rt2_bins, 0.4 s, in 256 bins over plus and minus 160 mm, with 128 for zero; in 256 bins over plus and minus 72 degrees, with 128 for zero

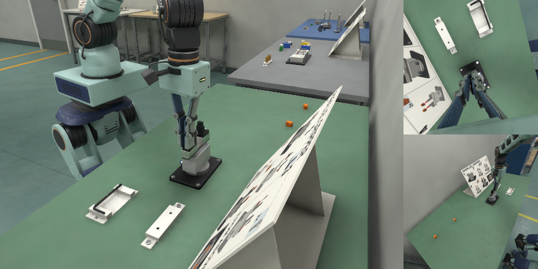R 534 -148 122, 0 0 -100, -100 0 0, 8. Base. Camera 919 -599 455, -53 70 -48, 80 60 0

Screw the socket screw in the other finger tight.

0 127 128 128 128 128 93 255 128 128 128
